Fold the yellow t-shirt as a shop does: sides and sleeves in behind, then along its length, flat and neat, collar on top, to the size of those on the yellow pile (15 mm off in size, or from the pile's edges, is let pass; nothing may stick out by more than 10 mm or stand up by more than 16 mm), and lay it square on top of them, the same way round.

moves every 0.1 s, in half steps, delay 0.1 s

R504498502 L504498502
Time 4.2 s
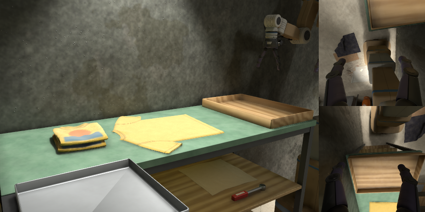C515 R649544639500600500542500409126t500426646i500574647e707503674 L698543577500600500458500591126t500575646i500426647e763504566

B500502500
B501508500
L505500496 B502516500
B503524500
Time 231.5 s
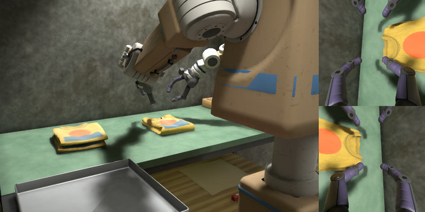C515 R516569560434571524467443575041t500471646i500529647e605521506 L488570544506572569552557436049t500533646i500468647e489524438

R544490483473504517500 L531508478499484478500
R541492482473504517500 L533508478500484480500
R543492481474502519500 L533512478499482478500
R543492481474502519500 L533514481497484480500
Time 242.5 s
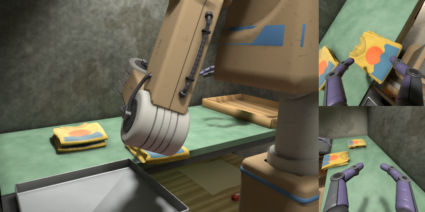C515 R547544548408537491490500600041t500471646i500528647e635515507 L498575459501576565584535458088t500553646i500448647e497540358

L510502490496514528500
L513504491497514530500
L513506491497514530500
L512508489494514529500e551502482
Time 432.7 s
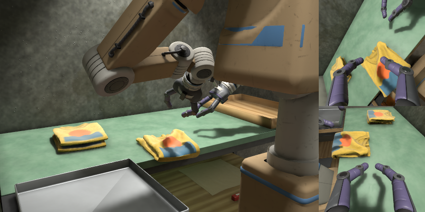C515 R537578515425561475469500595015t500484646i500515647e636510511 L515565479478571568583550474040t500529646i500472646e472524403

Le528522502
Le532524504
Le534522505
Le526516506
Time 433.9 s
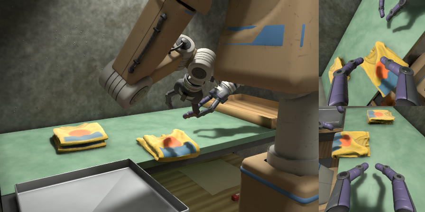C515 R537578515425561475469500595015t500484646i500515647e636510511 L516566478481572567583548472040t500529646i500472646e481530403

L546524479490518493500e503510478
L555524477490522490500e504512475
L562522477491524487500e508514470
L566518479495526486500e507512465
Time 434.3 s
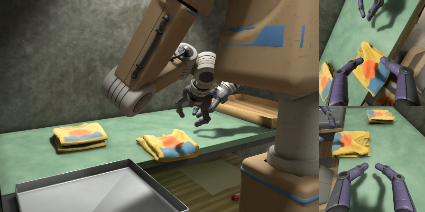C515 R537578515425561475469500595015t500484646i500515647e636510511 L526572474493578562581540458040t500529646i500472646e483534398

L564512483502528486500e506514461
L558506488508528487500e507514455
L545500494513526491500e510512453
L530496498519522496500e511510450
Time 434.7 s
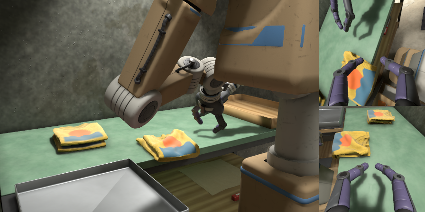C515 R537578515425561475469500595015t500484646i500515647e636510511 L541576471513579560575532442040t500529646i500472646e486537389

L513496498526516501500e512512445
L492494499529510509500e513510446
L472496496529506519500e514506445
L453500490526500526500e517504448
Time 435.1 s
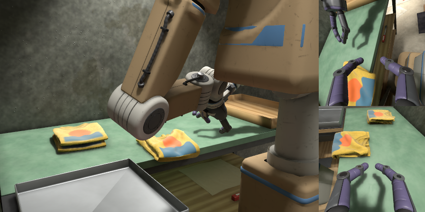C515 R537578515425561475469500595015t500484646i500515647e636510511 L544576471520569569566543438040t500529646i500472647e489540378

L439506480522496533500e517504448
L429508470517492540500e517502453
L422510461512490543500e518500457
L423512452505488544500e519500461
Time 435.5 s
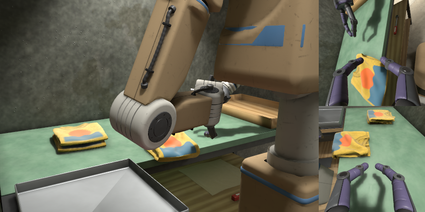C515 R537578515425561475469500595015t500484646i500515647e636510511 L531577467504561579554565447040t500529646i500472647e492540367

L427512447500488544500e520500466
L434510447497488540500e517498473
L441510449494490536500e515498477
L454506454492492530500e514500482
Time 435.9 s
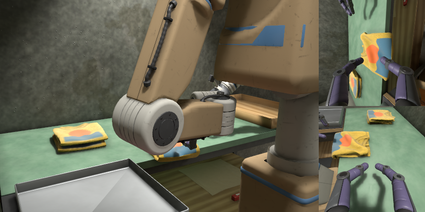C515 R537578515425561475469500595015t500484646i500515647e635510511 L515579457481558579535579450040t500529646i500472647e494539359

L467504465494492522500e512500489
L482502479495494514500
L493498490
L498498497
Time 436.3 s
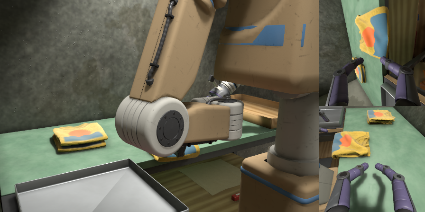C515 R537578515425561475469500595015t500484646i500515647e635510511 L507581449468558575524582448040t500529646i500472647e496539356

hold
hold
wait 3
L500498500
hold
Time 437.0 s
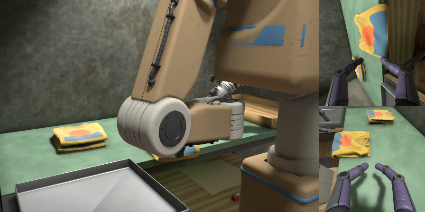C515 R537578515425561475469500595015t500484646i500515647e635510511 L507581449467558575524582447040t500529646i500472647e497539356

hold
R501496494513498501500t500498500i500502500 L502496499501500502500t500503500i500497500
R503496490524494502500t500486500i500514500 Lt500515500i500485500e508502494
R505496484527494503500t500475500i500525500 L502498499503500500500
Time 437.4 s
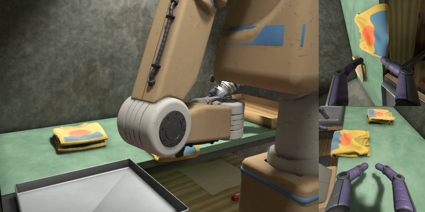C515 R537578515425562478468494594018t500482646i500517647e636510511 L506581449466557575523582448043t500531646i500471647e497539356

R505498476527494503500t500470500i500531500 Le510500490
R507498472527494503500 L502498499503500500500
R506496468527494503500t500489499 L500496497501498502500
R508498464527494503500 L502496499502498503500
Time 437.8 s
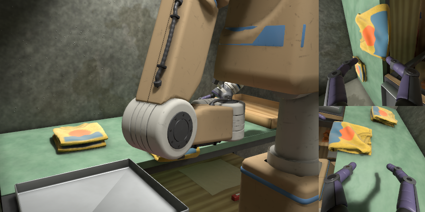C515 R538578510425564487463475590079t500451647i500547647e641511510 L507581449466556576523583449069t500543646i500458647e499539354

R508498460527494503500e516506495
R508498457528494502500 L500498500503500500500
R509498454527494503500
R509498454527492503500 L499498498503500500500
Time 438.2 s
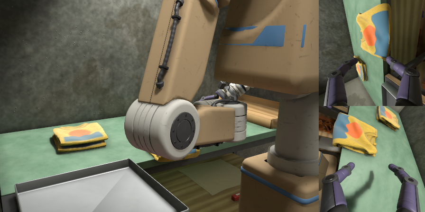C515 R540578502424565497460456581083t500449646i500549647e645512509 L507581450465554576523584451070t500544646i500457646e500539354

R509498454527492503500
R507500452527494503500 L502496499501498502500
R507498455527494503500 L502496499501498502500
R505498456528494504500 L502498499503498500500
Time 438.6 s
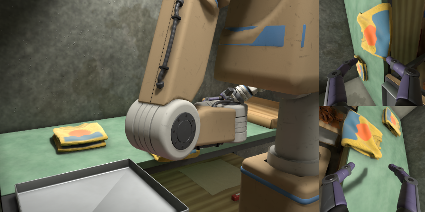C515 R541578493423563506457441568084t500449646i500549647e648516506 L507580450464553577522585452070t500544646i500457646e500539354

R503498460528494504500 L500500500503500500500e506500495
R501498464527494503500 L500500500501500502500e511498492
R501500467527494503500 L502502499501500502500e510498493
R500502470522496503500 L500504500e505500496
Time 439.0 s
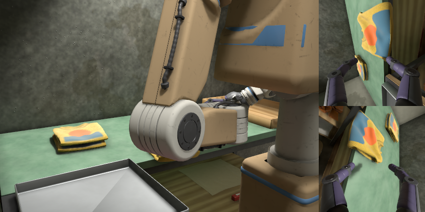C515 R542578485421559514455428552084t500449646i500549647e648522501 L506581450463552577522585453070t500544646i500457646e502539353

R499504471520496503500 L500508500e501502502
R497510472517498503500 L500512500503500500500
R494514472516498501500e480524475 L500514500
R494518472516496501500 L500514500
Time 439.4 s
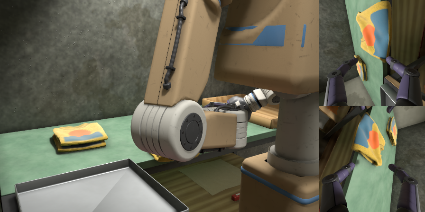C515 R542580479419556520455420541084t500449646i500549647e647528495 L506583450463551578522586454070t500544646i500457646e502540353

R493520473517496503500 L500514500
R491520474517498503500 L500516500501498502500
R491522474517498503500 L500516500
R491524477516496501500 L500512500
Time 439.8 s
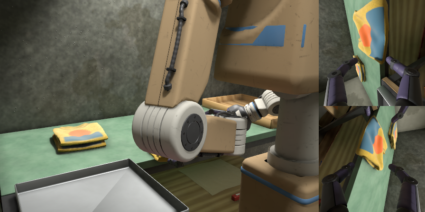C515 R540585474418552524455416529084t500449646i500549647e642533489 L506587451462550578521587455070t500544646i500457646e503540353

R487522479516496501500 L500510503
R487520482516496501500 L500510503
R488518487516498501500 L498510504
R483516490 L498510507
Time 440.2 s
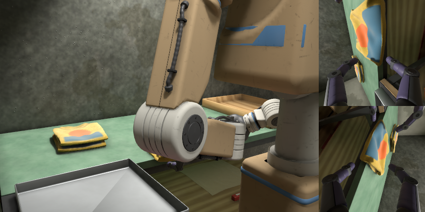C515 R537590470417548528455412518084t500449646i500549647e638537482 L506590451462550578521587455070t500544646i500457646e503540354

R480514493503500500500 L497508510
R479514498 L497508510
R478512501 L497506510
R481508501 L498504507
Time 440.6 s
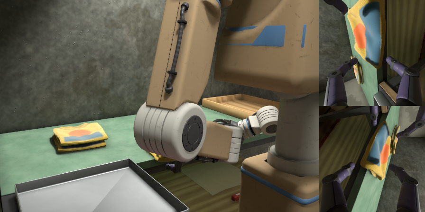C515 R532594469417547529456412515084t500449646i500549647e633539478 L504593454462550578522587455070t500544646i500457646e503541356

R488506501 L498502504
R494502499 L501500502
R499498498
hold
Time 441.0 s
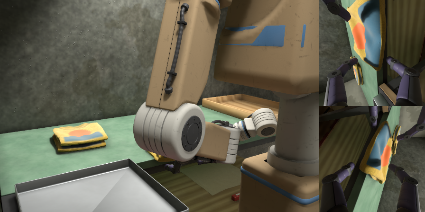C515 R529595469417547529456412515084t500449646i500549647e630539476 L504593455462550578521587455070t500544646i500457646e503541357

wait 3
R503498500
hold
R503498500
hold
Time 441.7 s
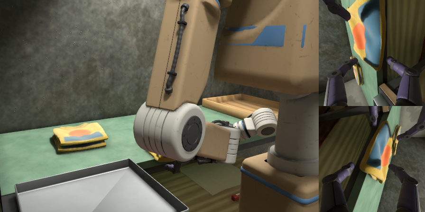C515 R529595470417547529456412515084t500449646i500549647e631539477 L504593455462550578521587455070t500544646i500457646e503541357

hold
hold
R500500500t500514500i500489500e495496506 L499500498502500499500t500488500i500512500
R497504500 L497502500
R491504501i500489500 L496504505t500488500i500512500
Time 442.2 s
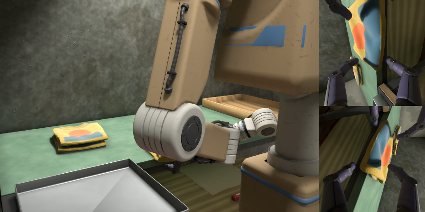C515 R529596470417547529456412515072t500457646i500545647e630539477 L504594454462550578522587455059t500538646i500462647e503541357

R487502502t500511500i500488500 L494504509t500499500i500502500
R487500502t500511500i500488500 L494502509t500495499i500508498
R490500503t500501500i500498500 L496502508t500499500i500502500
Rt500504499i500492498 L498502504t500494499i500508499
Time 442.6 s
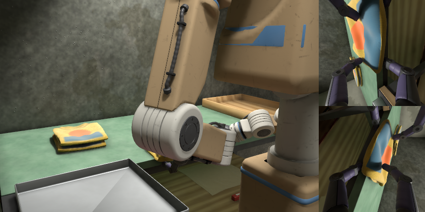C515 R526597470417547529456412515044t500470646i500531647e628539476 L502595456462550578522587455042t500530645i500471646e502541359

R500498500t500509498i500486497 L498502501t500491498i500512497
Rt500514497i500481495 Lt500489498i500516496
R501494502i500485496 L499498498t500490498i500513497
R503494500t500507499i500491498 Li500506499
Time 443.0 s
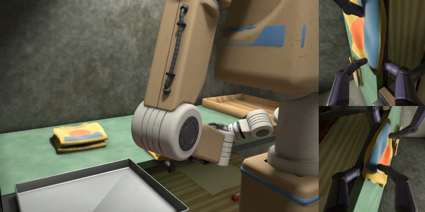C515 R526597471417547529456412515021t500480644i500517644e627539476 L502596457462550578522587455019t500520644i500484643e502542359

R504494499t500503501i500498501 L502496499t500498500i500501501
R504494499t500501501i500501502 L502494499t500500501i500498502
R504492499t500500501i500502502 L502492499t500501502i500497502
R504492499t500500501 L502490499t500501502i500497502
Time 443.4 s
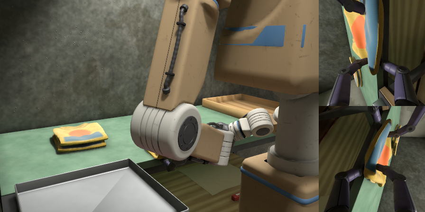C515 R526596471417547529455412515016t500483644i500515644e628539477 L501595457462550578522587455014t500517644i500486644e502541359

R503492498t500500501i500501501 L502490499
R502490499 L502490499
R502488499 L502490499
R502488499 L502490499
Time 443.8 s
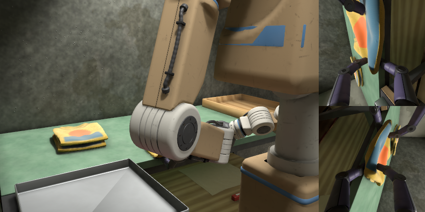C515 R527594471417547529455412515018t500482645i500517646e628539477 L501594457462550578522587455017t500518646i500484646e501541359

R502490499 L500492500
R502492499i500501500 L500494500
R502494499 L502494499
hold
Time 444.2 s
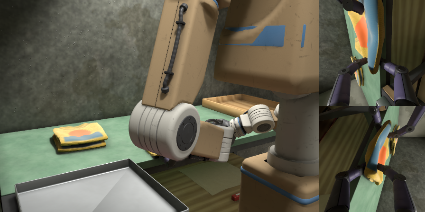C515 R527593471417547529455412515018t500483646i500517646e629538478 L501593457462550578522587455018t500518646i500484646e501541358

R503496500
Li500499500
hold
Rt500499500
Rt500502500i500497500 Lt500498500i500502500
Rt500506498i500491497 Lt500494498i500509497
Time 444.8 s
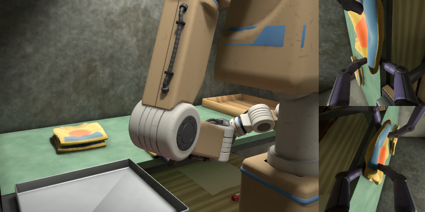C515 R527593471417547529456412515019t500482646i500518646e629538478 L501592457462550578522587455018t500518646i500483646e501541358

Rt500511496i500485494 Lt500490496i500515494
Rt500512495i500483493 Lt500489495i500517493
Lt500491497i500513495
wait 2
Rt500509497i500487495 Lt500491497i500513495
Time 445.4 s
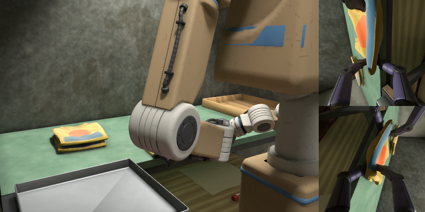C515 R527593471417547529456412515005t500488644i500510644e629538478 L501592457462550578522587455004t500511645i500491645e501541358

hold
hold
Lt500490496i500514494
Rt500510496i500486494
hold
Li500515494
hold
hold
Lt500489496i500515493
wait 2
R500494500 L501494502i500516493
R501492502498498501500 L501490502
R501486504 L500486503t500489495
R501482504 L498482504
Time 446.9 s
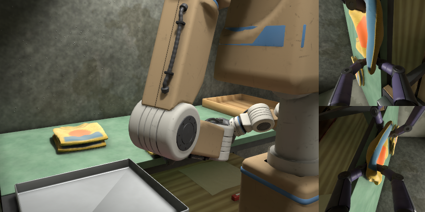C515 R527592471416547528456412515005t500488644i500510644e629538479 L501592457462550578522587455004t500511645i500490645e501541358

R499478506 L498478507t500488495
R498474507 L498474507e490500507
R497472510 L496472508e491500509
R498472511 L496472508e495500506
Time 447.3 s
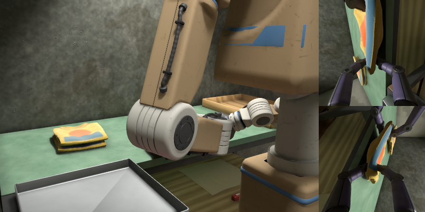C515 R526588472416547528456412515005t500488644i500510644e630537482 L501587459462550578522587455004t500511645i500490645e500541359

R500472510 L494470509e498500507
R499472508 L495470511e496500508
R497472510500502500500 L495470511
R495472511 L495470511501502502500
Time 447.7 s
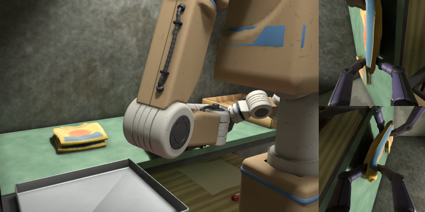C515 R525582475416547528456412515005t500488644i500510644e630535485 L499582461462550578522587455004t500511645i500490645e498541360

R497470512500504500500e493488515 L492470513501504502500
R497470512 L491468514
R495468511500504500500 L492468516500502500500i500517492
R495466514 L493466518500504500500
